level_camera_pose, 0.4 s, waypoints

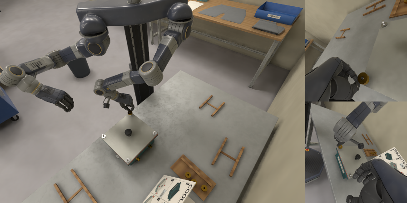R -468 595 498, -1 100 0, 100 1 -4, 40, tips 15 19 124, 21 74 126, 4 74 125, -13 75 122, -28 76 109. L -195 791 607, 0 100 2, -99 0 -11, 0, tips 14 -50 121, 16 -64 125, 6 -45 62, -11 -43 56, -22 -42 51. Base. Camera 916, -4 76 65, 100 5 0
R383649375499600500600501496040t500500500i500500500m500500500r500500500l500500500 L451698402500600502401500489000t500500500i500500500m500500500r500500500l500500500 B500500500

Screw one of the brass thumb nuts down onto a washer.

Ri500499500 L451698402500600501401500489008t501518502i500489500m500500503r500500503l500501502
